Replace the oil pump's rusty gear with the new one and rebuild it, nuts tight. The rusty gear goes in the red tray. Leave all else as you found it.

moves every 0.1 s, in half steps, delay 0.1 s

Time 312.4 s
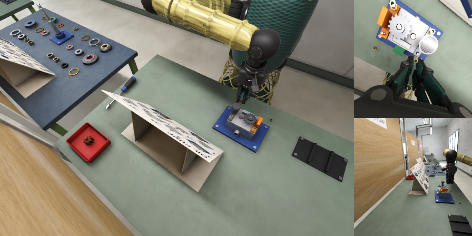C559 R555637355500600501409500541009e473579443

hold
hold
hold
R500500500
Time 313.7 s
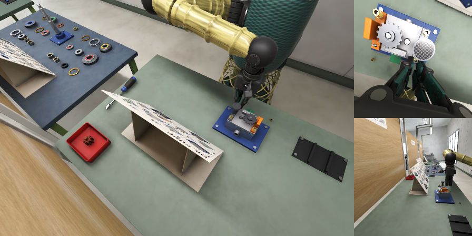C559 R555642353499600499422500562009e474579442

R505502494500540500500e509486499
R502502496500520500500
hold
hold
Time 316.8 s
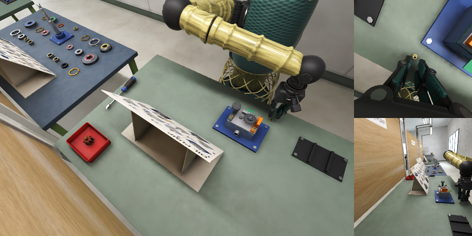C559 R594656348500600500407500538018e496582416

hold
R500502500
R500514500498498501500
R500528500
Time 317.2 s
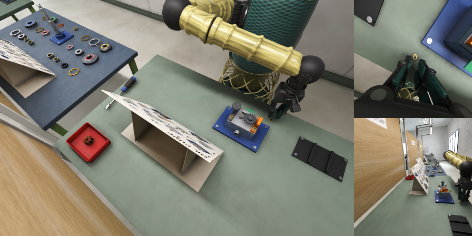C559 R594657348500600500407500538018e496582416

R501534502e497520492
R501530502
R500516500
hold
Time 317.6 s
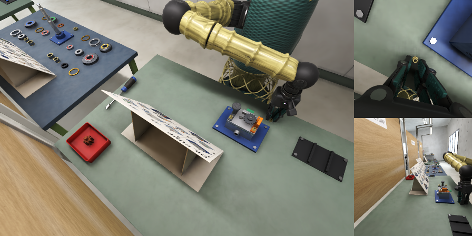C559 R594664348500600500407500537018e496585414

hold
R500500500500500500482
hold
hold
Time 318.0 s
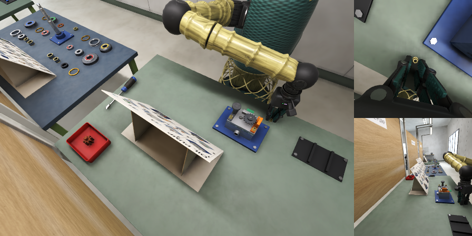C559 R594664348500600500407500537012e496585414

hold
hold
hold
R500480500
R497458500500502500500
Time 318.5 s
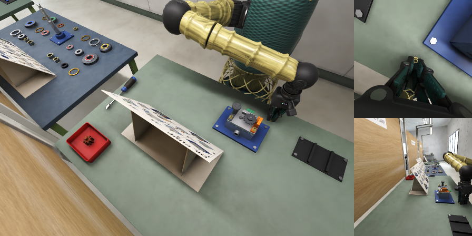C559 R594663348500600500407500537009e496585414

R489434495500504500500e497474517
R483422490500508500500e495472521
R467422482500516500500e493470525
R454428477500522500500e490472527
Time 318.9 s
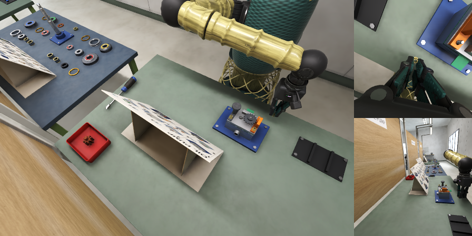C559 R591649346500600499409500542009e495580418

R440444472500528500500e486480525
R435462468501530502500e486486522
R445484471501526502500
R462500478500518500500
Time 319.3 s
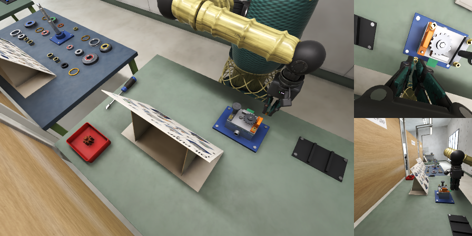C559 R578638340500600500420500559009e492575423

R482504488
R495502496498504501500
hold
hold
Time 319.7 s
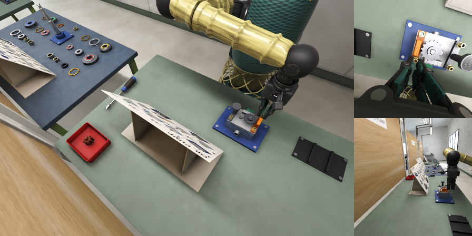C559 R574638338500600500424500565009e491575425

R500500500
hold
R501504502
R502514503
R503518500500502500500
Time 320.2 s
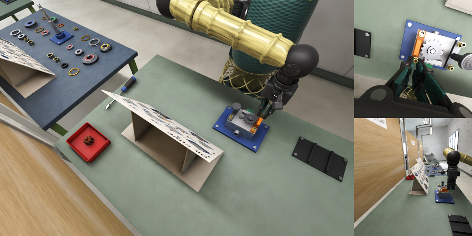C559 R574639338500600499424500565009e491575425

R502516499500506500500
R503510498500524500500e505498496
R505504494500548500500e512488496
R506502491500560500500e516482498
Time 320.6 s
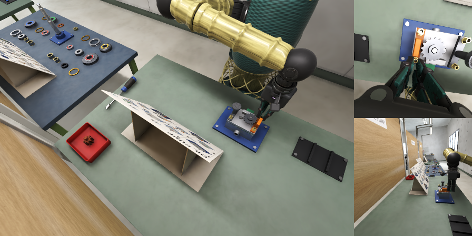C559 R575642338500600500433500574009e491575424

R506502491500556500500e516482498
R503502493500540500500
hold
hold
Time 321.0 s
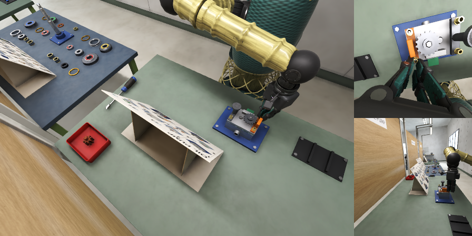C559 R576642336499600500462500593009e494571424

R500502500
hold
R500500500
R500496500
R500494500
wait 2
R500494500498500501510
R500494500498500501509
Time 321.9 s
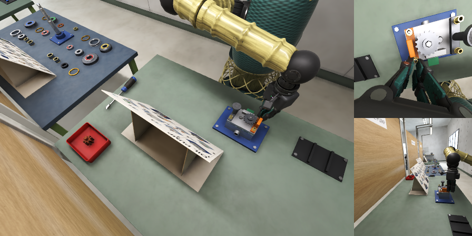C559 R576642336500600500462500593009e495571424

R500496500500500500500
hold
hold
hold
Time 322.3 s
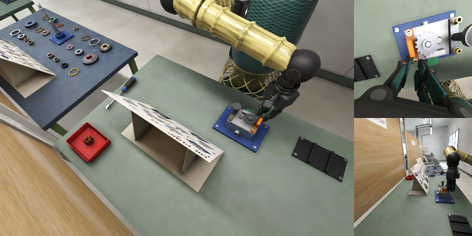C559 R576641336500600500462500593018e495571424

hold
hold
R503500500
hold
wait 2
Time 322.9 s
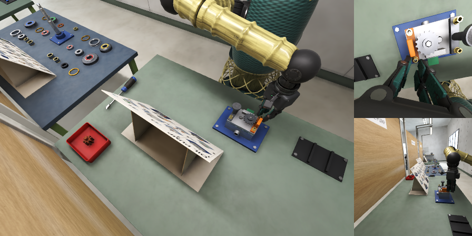C559 R576641336499600500462500593018e495571424

R498476501500502500500
R492452506500504500500
R473432514500514500500e489474533
R450430524500524500500e475474548
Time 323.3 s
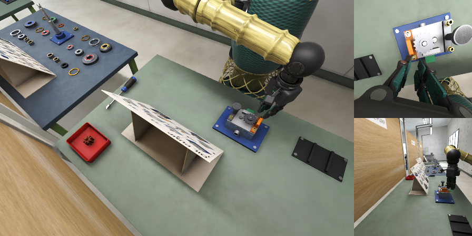C559 R574634337499600500465500594018e495568426

R427444533500534500500e463476561
R416464541500540500540e456480572
R410484546500544500500e451488575
R405496546500544500500e451494575
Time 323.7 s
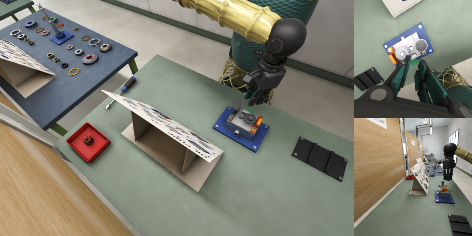C559 R558624345500600499491501600028e487563439

R405506546501544502500e451500572
R407512545501546502500e453506571
R408514544500546500500e457508573
R407514545502546499500e459510574
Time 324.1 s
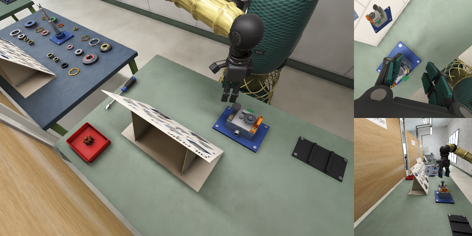C559 R538625354500600499525501597058e476563455

R405512546503544500500e461510573
R407512545501544502500e463514571
R407512545501546502500e465516572
R407512545500546500500e470516571
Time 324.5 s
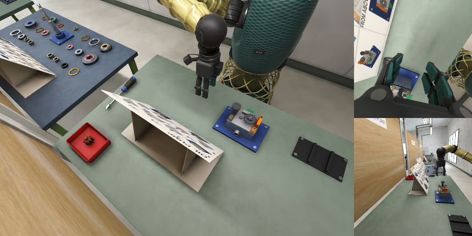C559 R517629364500600500556500583058e467566471

R407514545500544500500e472518570
R407514545501544502500e473522569
R407514545501544502500e475524565
R408512544501546502500e478524565
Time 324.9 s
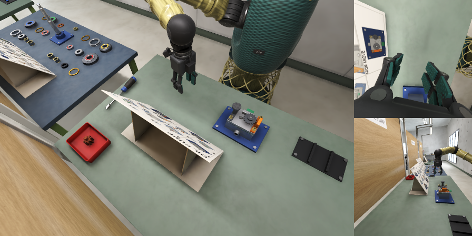C559 R496632374500600500581500559058e460571487

R408512544501546502500e481524563
R407514545501544502500e482526560
R407512545500544500500e483526559
R407512545500546500500e485528555
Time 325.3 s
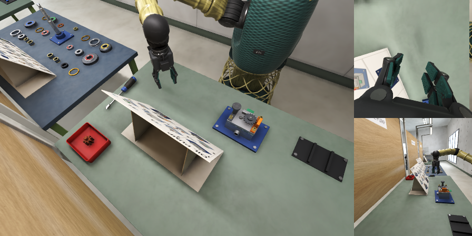C559 R475635384501600500596499528058e455577501

R407512545501546502500e487528551
R408512544501544502500e489528550
R408514544500544503500e490530544
R407516545500546503500e492530543
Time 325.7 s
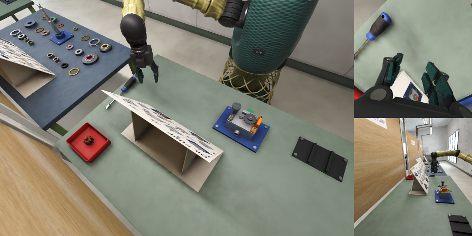C559 R455638394501600500600499494058e452583513

R406516544501544502500e493528537
R408520544501544502500e493528535
R412530542501542502500e493530532
R419538539500540500500e494530529
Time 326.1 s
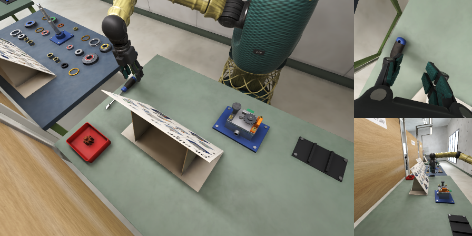C559 R434643404500600500592499461058e450590522

R443542527500528500500e494526519
R467538516500516503500e495520511
R487522507
R500506500501502502500
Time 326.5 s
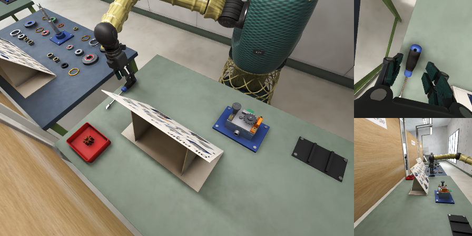C559 R423652409501600499583499445058e448596526

R503496498
hold
hold
hold
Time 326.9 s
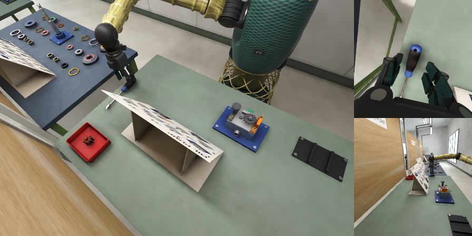C559 R423651409500600500583500444058e448596526

R499516498
R496532498500498500500
R496542498
R496542498
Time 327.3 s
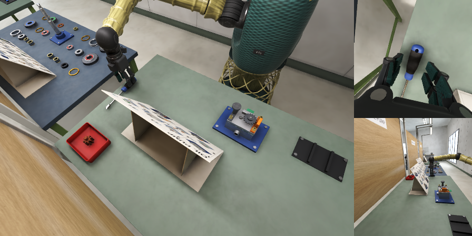C559 R422656409500600500584500445058e448597526

R500536500
R503530500
R502518499
R502506499
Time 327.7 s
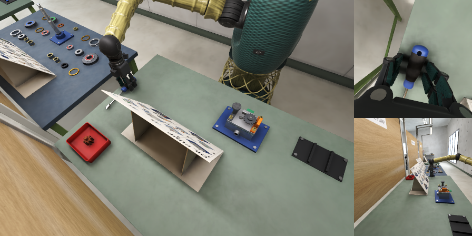C559 R422664409500600500584500445058e448599526

hold
R503498500498500501460
R502498499498500501460
R502500499500500500460
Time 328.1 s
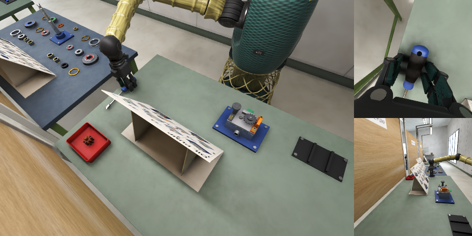C559 R422664408500600499584500445049e448599526

R502502499500500500461
hold
hold
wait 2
R503476500e500498500
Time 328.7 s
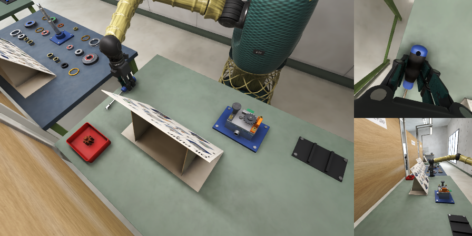C559 R422664408500600500584500445032e448599526

R504446499502500499500e503490500
R512414496500502497500e506476495
R523396494502502496500e510464490
R533388491504504495500e512456482
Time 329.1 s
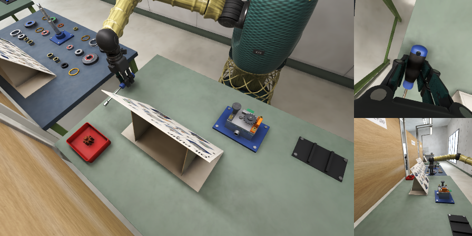C559 R423654408501600500583499445032e448597526

R543392488504506492500e513454481
R554400483505508486500e515452472
R563408482507510483500e515452467
R574418476509512481500e516454464
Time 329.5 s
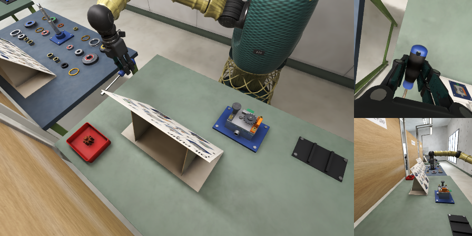C559 R432631406508600502581495441032e451587522

R583426472508514480500e515458462
R594436469508514477500e515462462
R597446467510516473500e515464459
R599454463512518472500e514470458
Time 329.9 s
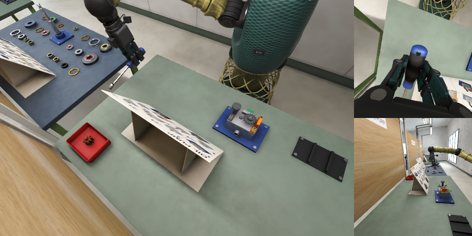C559 R449615400523597507573487433032e454578514

R601458459511518470500e512474459
R601460459511518470500e512478459
R601460459511518470500e512480462
R600462455511520467500e512484462
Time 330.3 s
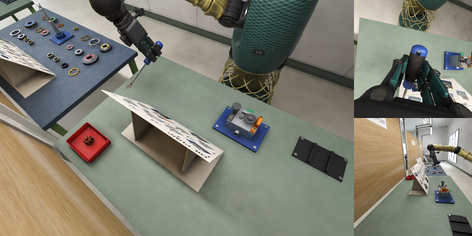C559 R470606392543590511561480423032e458571505

R599462453511522467500e510486463
R596462453511522467500e509490464
R595462454511520467500e508492467
R592466453511520467500e507496468
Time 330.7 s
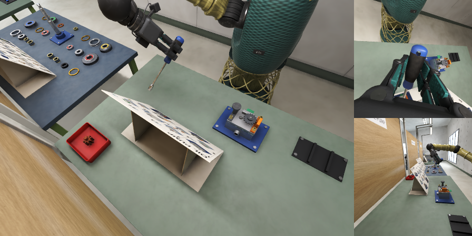C559 R491597383564576510543475413032e460568496

R589468453511522467500e505498472
R585470454511522467500e502500476
R582472453511522467500e501504477
R580476454513522466500
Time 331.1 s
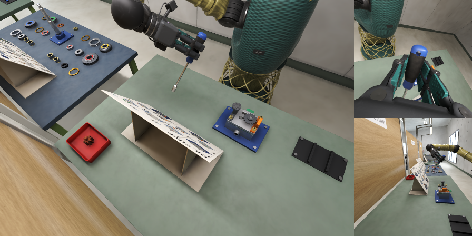C559 R511590373581559506524476406032e462566490

R578478454513522466500
R574480456511522467500
R573482457511522467500
R571488458511522467500
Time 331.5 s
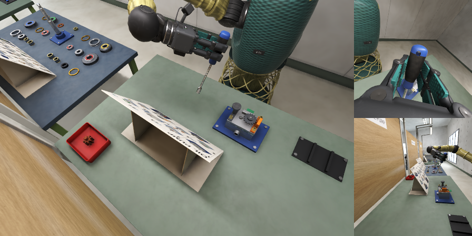C559 R527586363592538497505481402032e463567485

R568494458511522467500e488524484
R567502459513522466500
R561510466512520469500
R550522474510516476500
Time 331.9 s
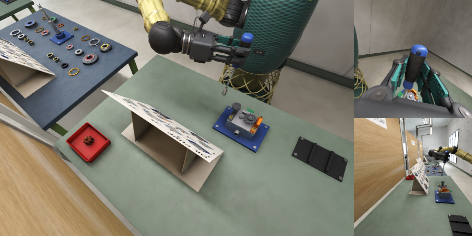C559 R543584354598516485486491401032e461571481

R534530483505512484500
R516522491503508490500
hold
hold
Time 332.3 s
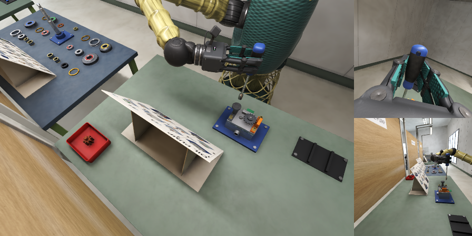C559 R550589350597504477477499403032e459576478

hold
R505512494503500500500
R507522490504500499500
R506530491
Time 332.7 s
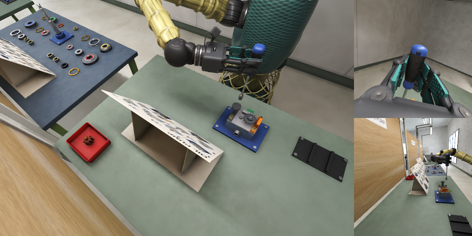C559 R550590350597504477477500403032e459576478

R503536498
R500536500
R500530500
R500516500
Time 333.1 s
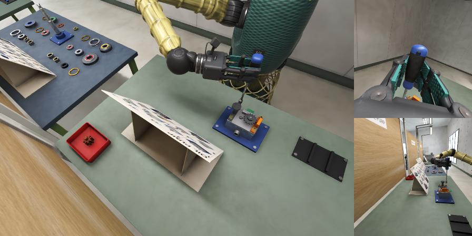C559 R551597349597504477477501403032e458579476

hold
hold
R503500500
hold
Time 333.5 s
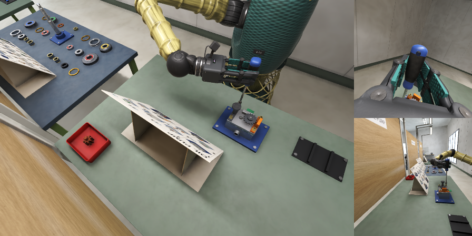C559 R551599349597504477477501403032e458579476

hold
R500502500
R500506500
R500508500
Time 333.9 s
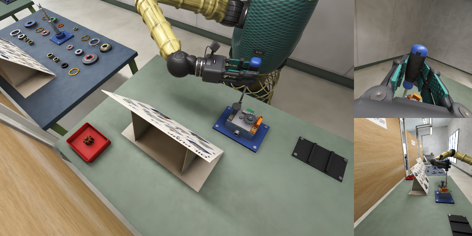C559 R551600349597504477477501403032e458580475

hold
R503502500
hold
hold
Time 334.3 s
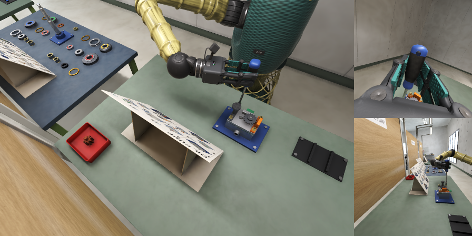C559 R551601349597504477477501403032e458580475

hold
R502506499
R502510499
R500508500
hold
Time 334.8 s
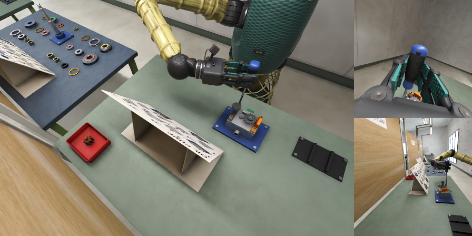C559 R551602349597505477477501403032e458580475

hold
hold
R502500499500500500522
hold
hold
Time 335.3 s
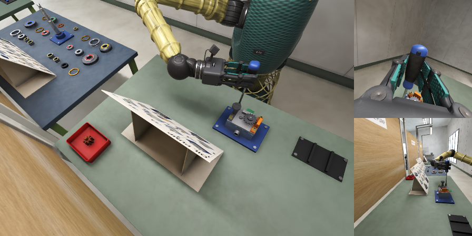C559 R551602349597504477477501403042e457581475

hold
R503500500501498509500
R503500500504498522500
R506496501505498531500e533438501
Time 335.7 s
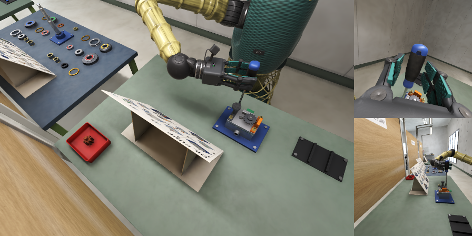C559 R551603349597509478478501403054e458579475

R506496501506496535500
R503498498505496538500
R503496498505496538500
R506496501505496538500
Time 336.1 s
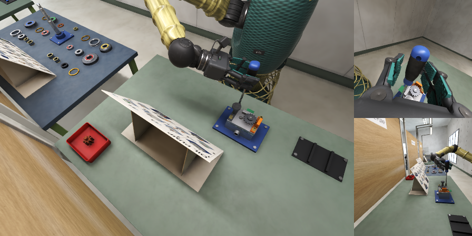C559 R552602349592534481480499402054e466565475

R504496499506496540500
R504498499506496540500e561430493
R504496499505498538500
R503498500505496538500
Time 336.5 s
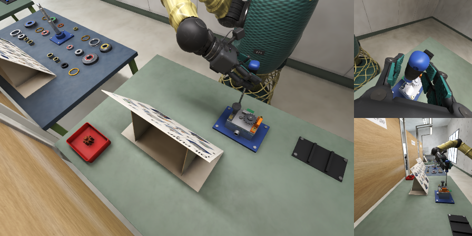C559 R552601349579559485483497401054e479549474

R502496499505496538500
R503496498505496538500
R503496500505496538500
R503496500505496538500
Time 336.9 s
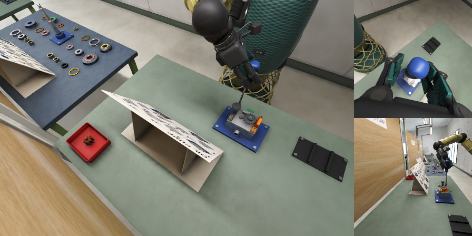C559 R552601349560579490487497401054e494536472

R504496499505496538500
R504496499505496538500e579458487
R503496500507496537500
R502496499505496538500
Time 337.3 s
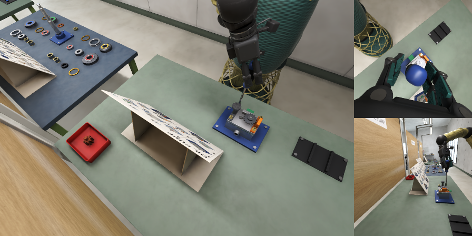C559 R553600349536593494491497400054e511526470

R502496499505496538500
R504496499505496538500
R503496500506498535500
R503496500504498526500e559484489
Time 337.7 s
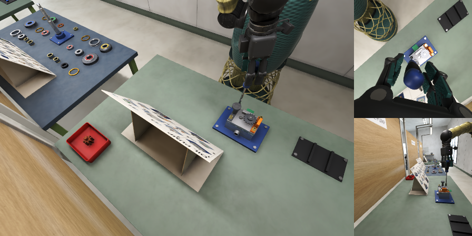C559 R553599349509600498494499400054e529518467

R501498502502498513500
hold
hold
hold
